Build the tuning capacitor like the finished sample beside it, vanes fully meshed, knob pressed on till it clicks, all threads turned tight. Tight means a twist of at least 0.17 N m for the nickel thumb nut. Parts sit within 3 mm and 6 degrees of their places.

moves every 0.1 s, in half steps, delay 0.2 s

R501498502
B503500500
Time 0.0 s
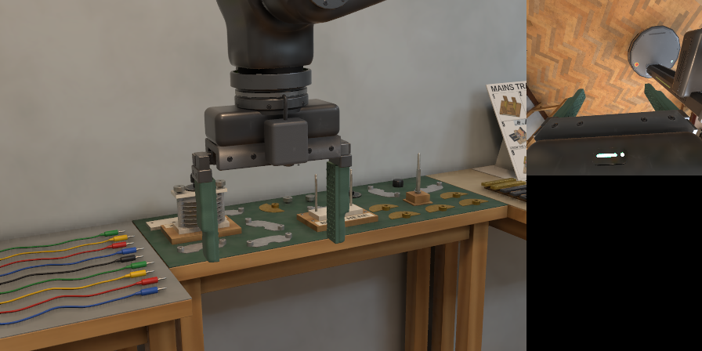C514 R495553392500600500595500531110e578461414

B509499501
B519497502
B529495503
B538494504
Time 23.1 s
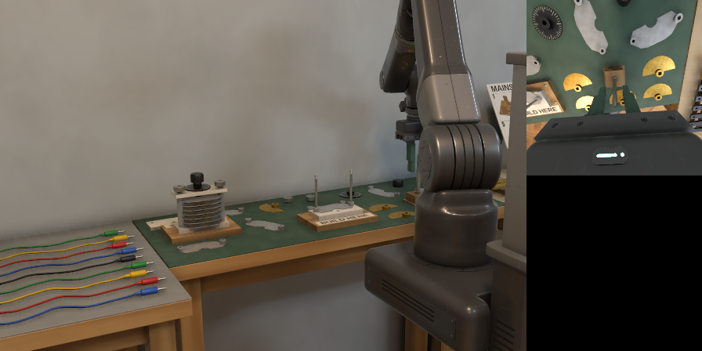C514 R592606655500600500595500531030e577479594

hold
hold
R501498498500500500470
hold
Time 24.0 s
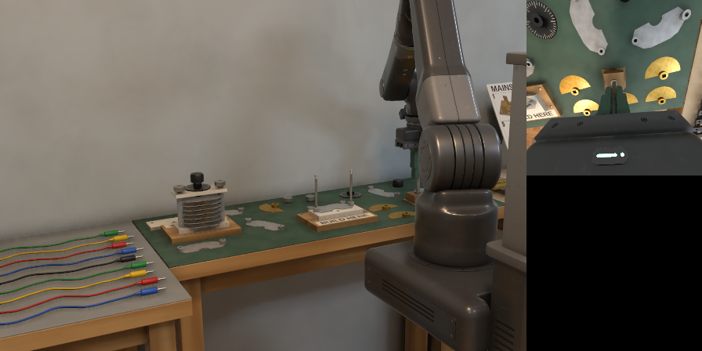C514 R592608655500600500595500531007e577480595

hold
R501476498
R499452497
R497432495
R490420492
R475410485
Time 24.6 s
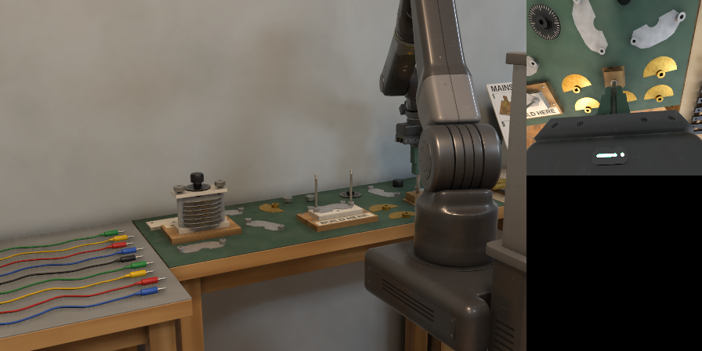C514 R592602654500600500595500531007e577476589

R460408474500498500500
R441422461500496500500
R425442452500496500500
R413464446499496502500
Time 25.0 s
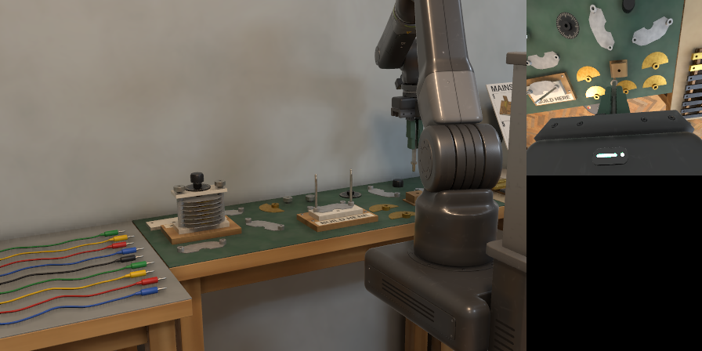C514 R584581650501600500595499532007e574468575

R409480444499496502500
R408492442500496500500
R406498441500496500500
R406498441499496502500
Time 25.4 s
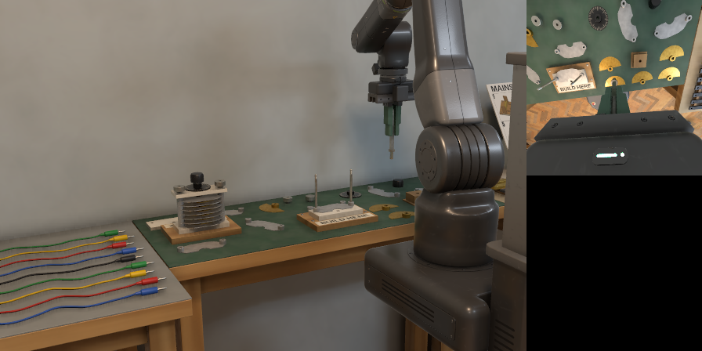C514 R565576638501600500594499535007e568464563

R408500442499496502500
R410504442499494502500
R415514446
R441548461
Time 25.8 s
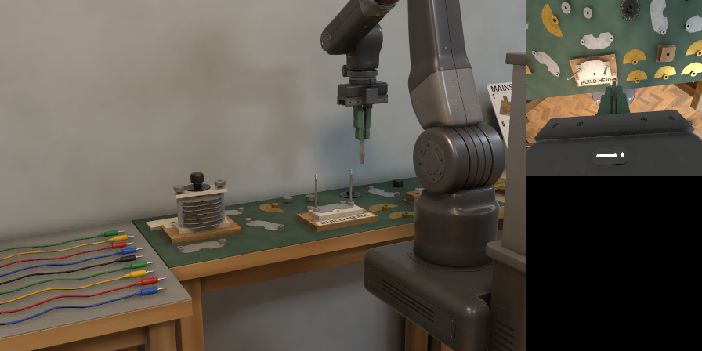C514 R547577627501600500593499538007e564462555

R468582481500498500500
R489592494
R499580497
R503554499
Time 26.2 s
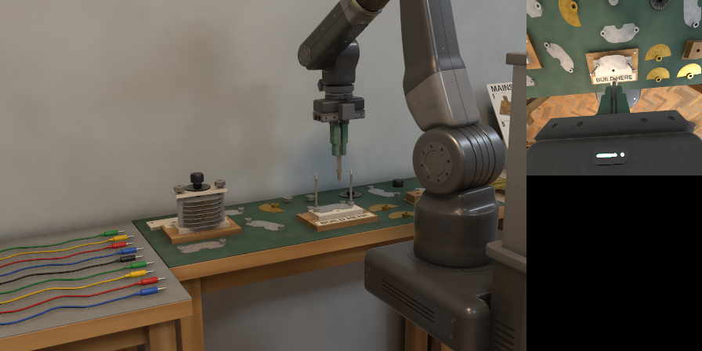C514 R536589621501600500592499540007e556465561

R503534499
R503516499
R503508499
hold
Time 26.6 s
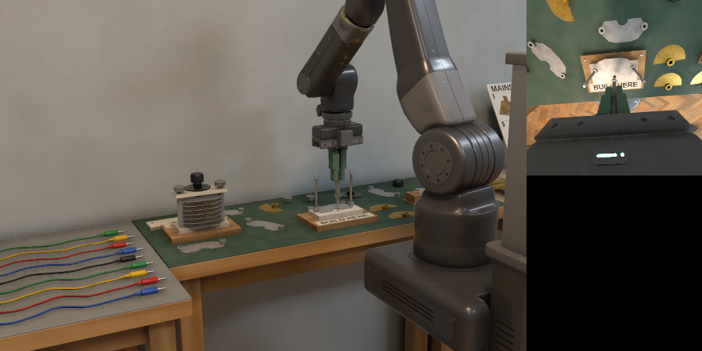C514 R536600621500600500592500540007e552468567

R501502498
R501502498
hold
hold
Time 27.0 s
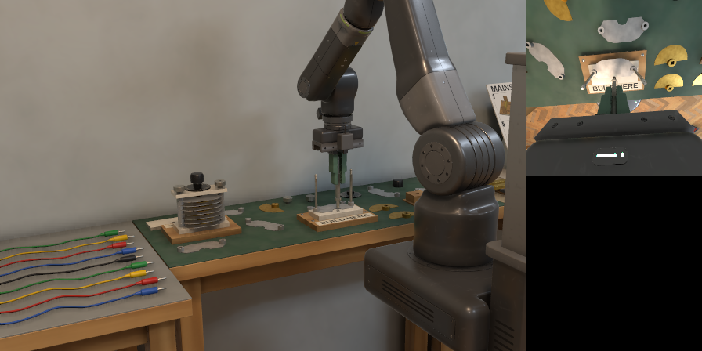C514 R536601621500600500592500540007e552468567

hold
hold
hold
R502498501
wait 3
R503502499
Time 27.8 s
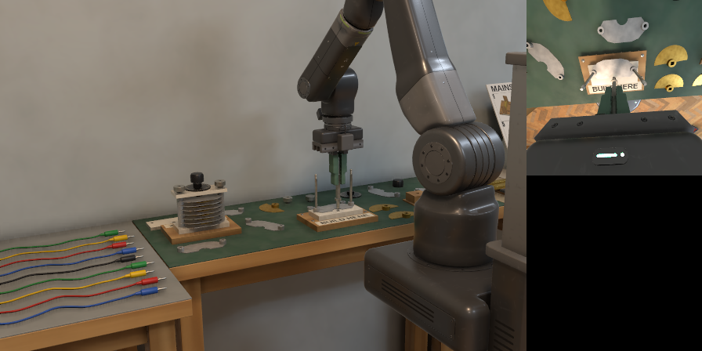C514 R536601621500600500592500540007e552468568

R503506499
R501508498
R501510498
R501510498
R503508499
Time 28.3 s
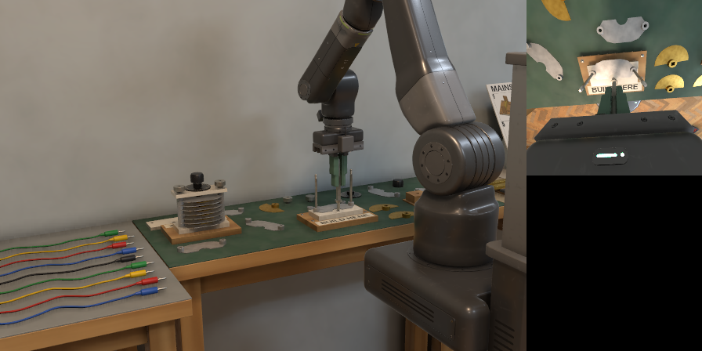C514 R536602621500600500592500540007e551469569

R503506499
hold
R503498499500500500500
hold
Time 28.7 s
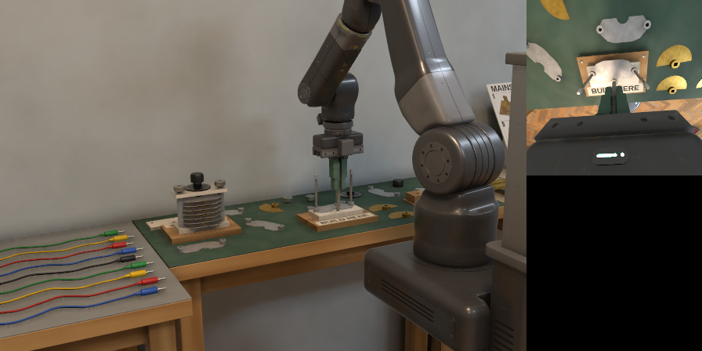C514 R536604621500600500592500540007e551470570

hold
R501506498
R501514498
R501516498
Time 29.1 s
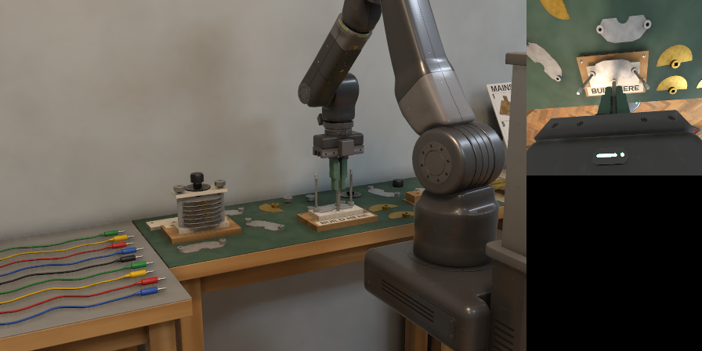C514 R536604621500600500592500540007e551470570

R503512499
R503506499
hold
hold
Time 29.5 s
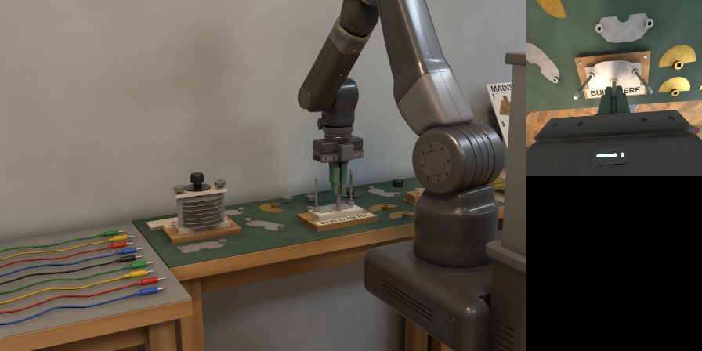C514 R536607621500600500592500540007e549471572

R501500498500500500517
hold
hold
hold
hold
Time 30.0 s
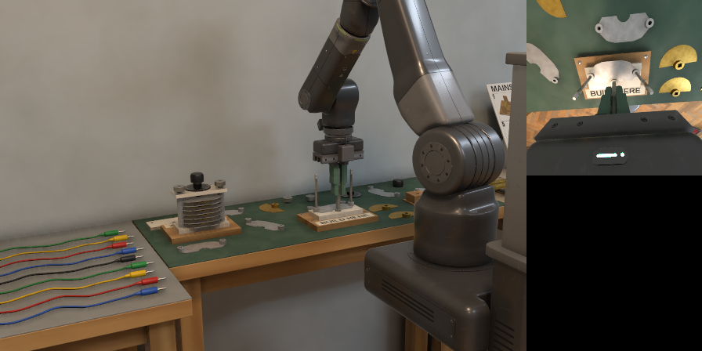C514 R536608621500600500592500540024e549471572

hold
R503484499
R503458499
R501432498
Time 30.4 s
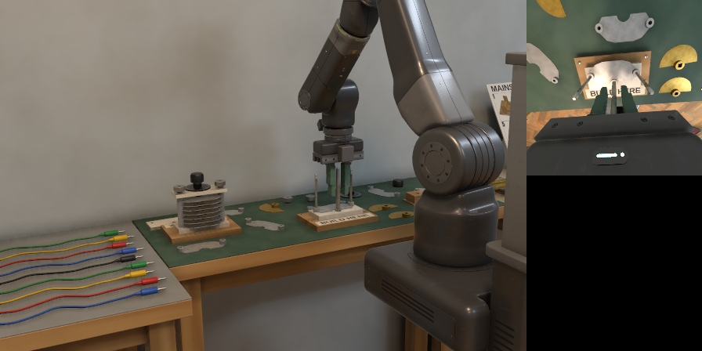C514 R536607621500600500592500540024e550471571

R501410498
R518412502495500496510
R551434504484500492500
R577462509472500489500
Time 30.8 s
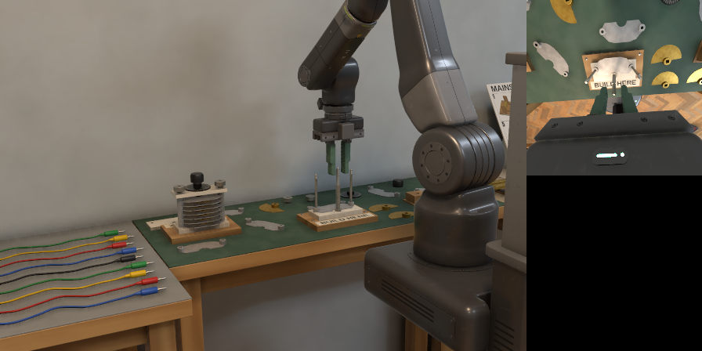C514 R538590621501600499592500540024e557465561

R591484511466500487500
R596500511467500485500
R597514511467500485500
R594530510467500485500
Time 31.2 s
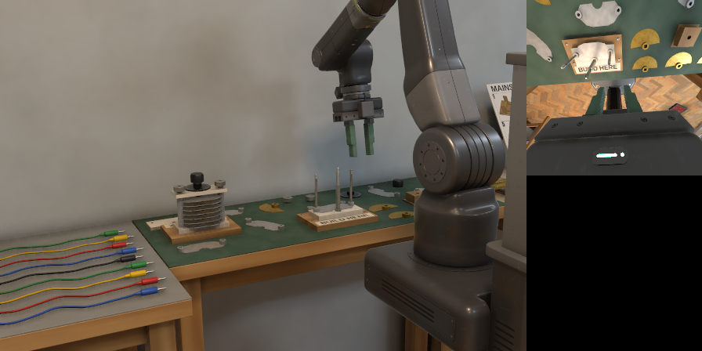C514 R556585623509597477592501540034e561466568

R586550508469500485500
R570570506477500488500
R549584504484500491500
R529584501491500495500
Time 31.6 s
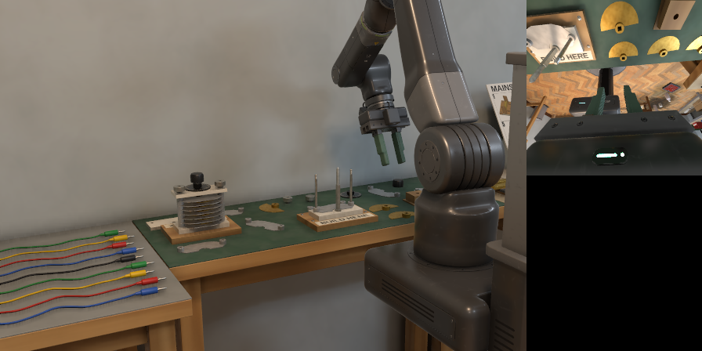C514 R575597626519588456592500539034e563476587

R513572498
R505548497498500499500
hold
hold
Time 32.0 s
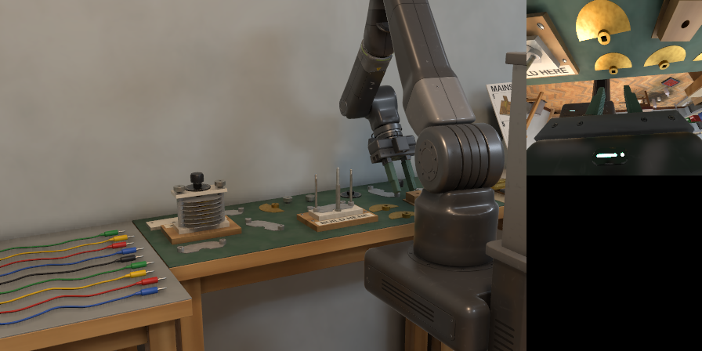C514 R578611626520585452592501539034e562485599

hold
hold
hold
hold
R499500497
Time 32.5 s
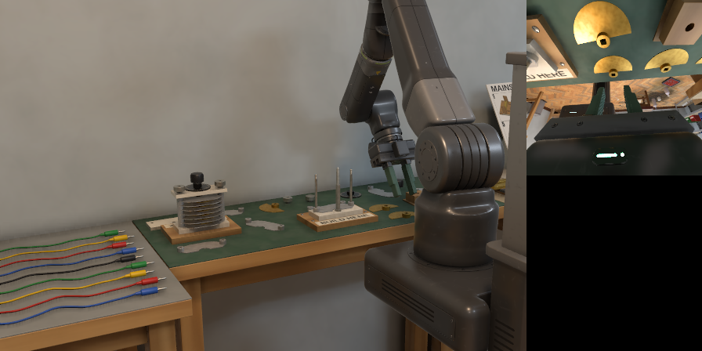C514 R577611626520586452592500539034e562486599

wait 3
R503514492
R504532489
R504540487
R504540489501502498500
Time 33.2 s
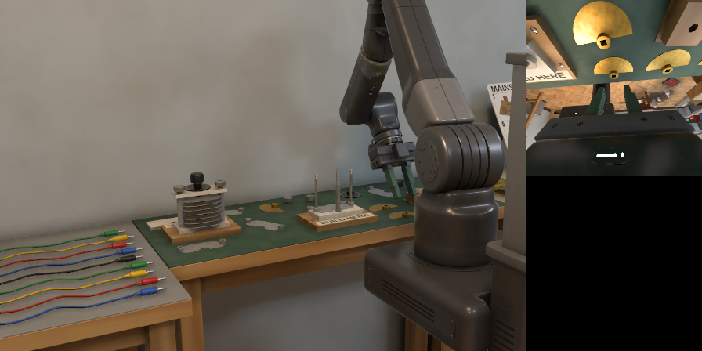C514 R578614625520586452592500539034e561487601

R503532492
R501522496
R500510500
hold
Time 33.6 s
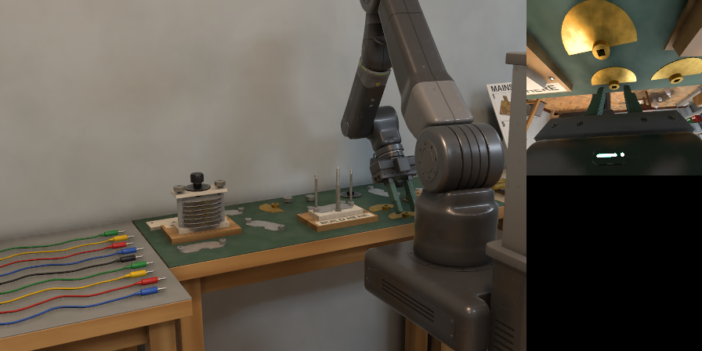C514 R578621623520585452592500538034e560491605

R499500497
R499500497502500501466
hold
R501498498
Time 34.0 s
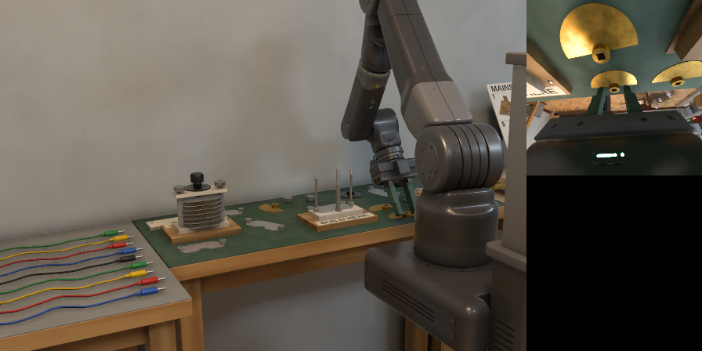C514 R578622623520586452592500538034e560492605

hold
hold
hold
hold
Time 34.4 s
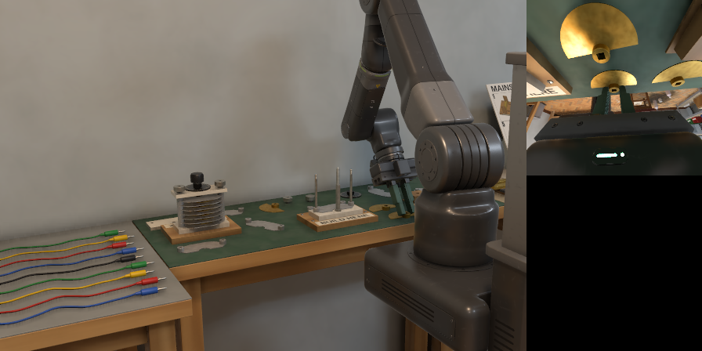C514 R578622623520586453592500538018e560491605

hold
R501474498
R501448498
R499422497
R495410496
R488402498
R478404497
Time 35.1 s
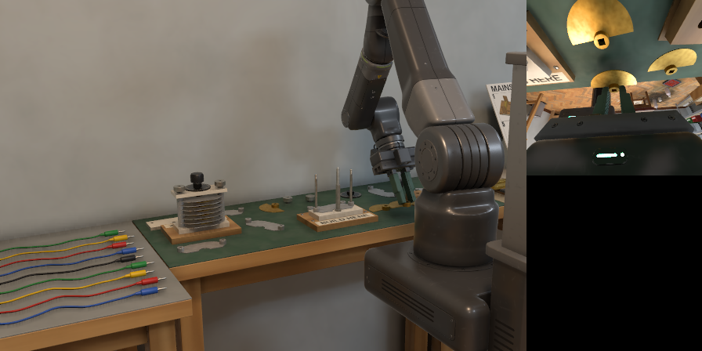C514 R578607623520586453592499538018e562482596

R460412495
R443424494498498499500
R425444492
R413466490
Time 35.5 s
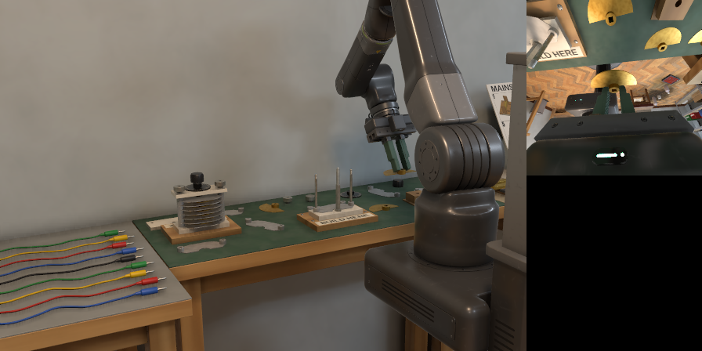C514 R572590623520586453592499538018e561474584

R406484490
R404494489499498502500
R408498491
R419502490
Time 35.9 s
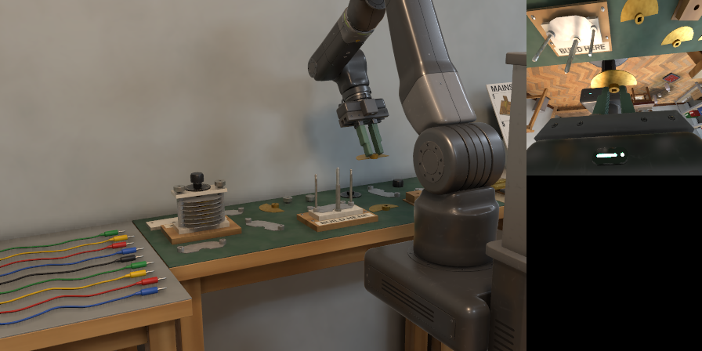C514 R553584621521586453592499540018e553474580

R441512493
R466520495
R486514497
hold
